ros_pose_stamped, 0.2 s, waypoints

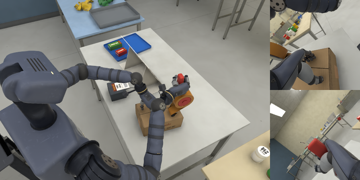R 678 -111 366, 81 58 4, 57 -81 11, 0, tips -6 22 121, 20 35 75, 5 31 75, -8 22 71, -18 26 84. L 517 -34 121, 1 0 -100, 1 100 0, 69, tips 17 -6 124, 21 -90 126, 4 -90 125, -13 -91 122, -26 -90 109. Base. Camera 28 -435 1024, 46 48 -75, 70 -72 -3
right_pose: {position: {x: 0.6783, y: -0.1111, z: 0.3661}, orientation: {x: -0.648, y: -0.246, z: -0.697, w: 0.183}}
right_gripper: {position: 0.0000}
right_thumb: {thumb_x: -0.0058, thumb_y: 0.0218, thumb_z: 0.1211}
right_index: {index_x: 0.0200, index_y: 0.0348, index_z: 0.0755}
right_middle: {middle_x: 0.0052, middle_y: 0.0310, middle_z: 0.0747}
right_ring: {ring_x: -0.0081, ring_y: 0.0222, ring_z: 0.0708}
right_little: {little_x: -0.0182, little_y: 0.0262, little_z: 0.0841}
left_pose: {position: {x: 0.5167, y: -0.0335, z: 0.1214}, orientation: {x: 0.003, y: 1.000, z: 0.000, w: 0.004}}
left_gripper: {position: 0.0686}
left_thumb: {thumb_x: 0.0174, thumb_y: -0.0063, thumb_z: 0.1244}
left_index: {index_x: 0.0206, index_y: -0.0900, index_z: 0.1257}
left_middle: {middle_x: 0.0036, middle_y: -0.0898, middle_z: 0.1250}
left_ring: {ring_x: -0.0126, ring_y: -0.0911, ring_z: 0.1216}
left_little: {little_x: -0.0264, little_y: -0.0896, little_z: 0.1089}
base: {forward: 0.0000, left: 0.0000, turn_left: 0.000}

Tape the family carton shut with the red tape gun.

right_pose: {position: {x: 0.7142, y: -0.1202, z: 0.3799}, orientation: {x: -0.658, y: -0.245, z: -0.688, w: 0.185}}
right_thumb: {thumb_x: -0.0070, thumb_y: 0.0229, thumb_z: 0.1207}
right_index: {index_x: 0.0200, index_y: 0.0348, index_z: 0.0715}
right_middle: {middle_x: 0.0051, middle_y: 0.0310, middle_z: 0.0717}
right_ring: {ring_x: -0.0078, ring_y: 0.0221, ring_z: 0.0683}
right_little: {little_x: -0.0150, little_y: 0.0264, little_z: 0.0831}
left_pose: {position: {x: 0.5160, y: -0.0332, z: 0.1172}, orientation: {x: 0.002, y: 1.000, z: -0.001, w: 0.001}}
left_gripper: {position: 0.0664}
left_thumb: {thumb_x: 0.0174, thumb_y: -0.0089, thumb_z: 0.1244}
left_index: {index_x: 0.0206, index_y: -0.0902, index_z: 0.1257}
left_middle: {middle_x: 0.0046, middle_y: -0.0913, middle_z: 0.1250}
left_ring: {ring_x: -0.0126, ring_y: -0.0904, ring_z: 0.1218}
left_little: {little_x: -0.0272, little_y: -0.0927, little_z: 0.1076}
